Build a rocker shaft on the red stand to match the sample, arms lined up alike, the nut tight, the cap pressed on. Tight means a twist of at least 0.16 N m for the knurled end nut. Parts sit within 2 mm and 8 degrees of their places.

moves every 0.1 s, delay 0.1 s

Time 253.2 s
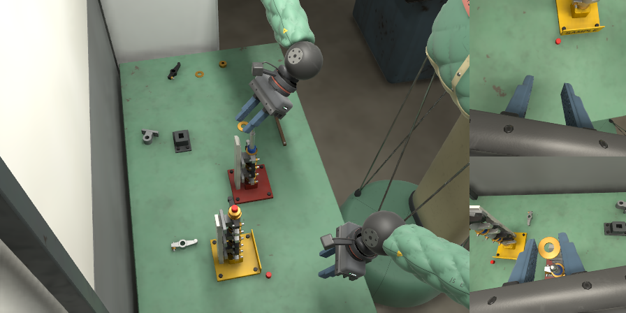C555 R511733437435569469457500590031e522661573 L553765357459591507517500599040e650655272

R507501503
hold
hold
hold
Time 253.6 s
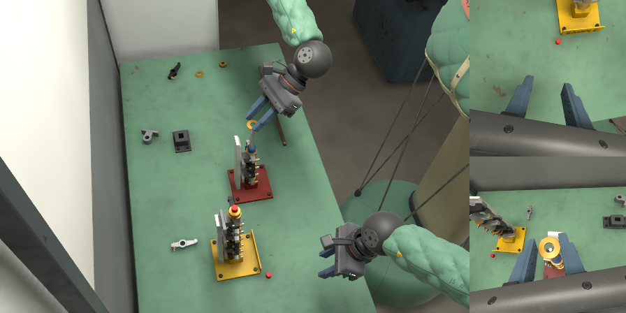C555 R513735438435569469457500590031e522661573 L553765357459591507517500599040e650654272

R502504502
R502510502
R501514501
R500514501
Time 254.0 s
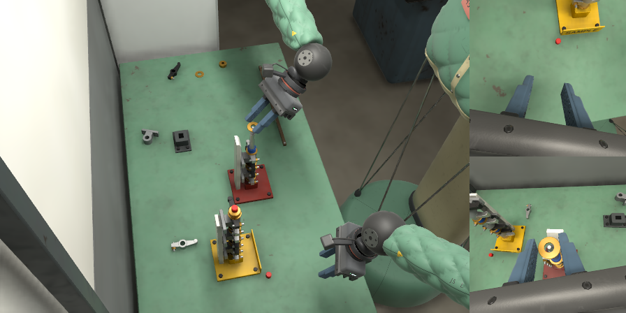C555 R513738438435570469457500590031e522664573 L553765357459591507517500599040e650654272

R501515501
R502516501
R501516501
R501517501
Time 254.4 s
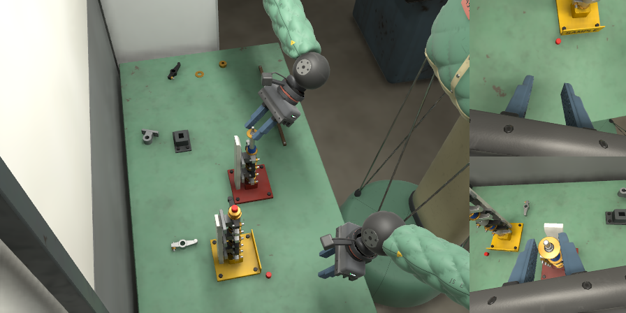C555 R513744438435569470457500590031e522668572 L553765357459591507517500599040e650654272

R501521501
R501524501
R501520502
R501515502
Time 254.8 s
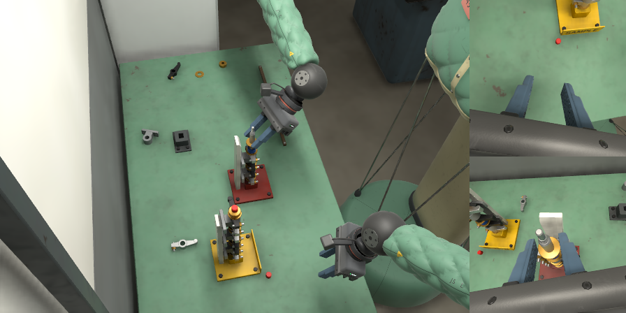C555 R513754438435570469457500590031e523673571 L553765357459591507517500599040e650654272

R501508501
R501504501500500500513
R501501501
hold
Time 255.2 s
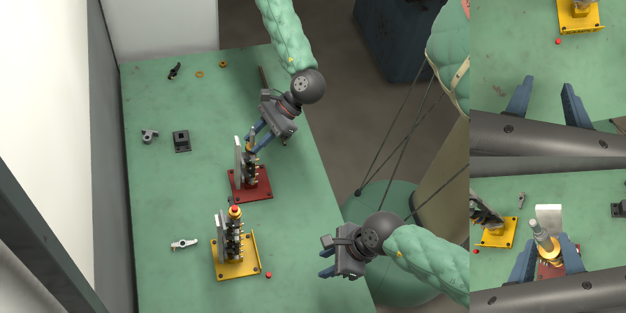C555 R513757438435570469457500590044e523677571 L553765357459591507517500599040e650654272

hold
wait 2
R509491505
R516482509
R522472512501500498500e499481507
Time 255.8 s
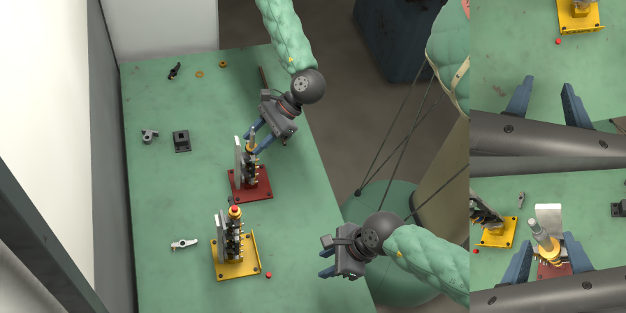C555 R515756439435570469457500590044e523675572 L553766357459591507517500599040e650654272

R523466511502500495500
R514463507503500493500
R500465500504500491540
R481469490506500489540
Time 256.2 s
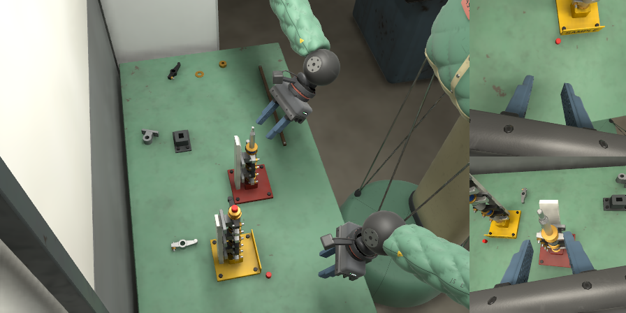C555 R522744442439574471457500590044e523667574 L553765357459591507517500599040e651655272

R465472481507501487540
R454479473507503486532
R447484468506507485500
R448491466505515484500
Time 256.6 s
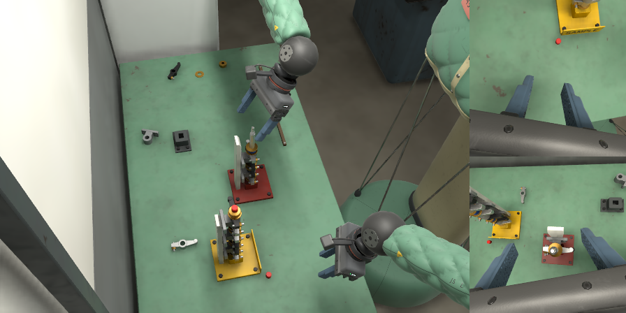C555 R506733433455587481460500592090e519652563 L553766357459591507517500599040e650655272

R450496466505522484500
R452501464503528484500e488508434
R454505463502532485500
R460511464500534486500
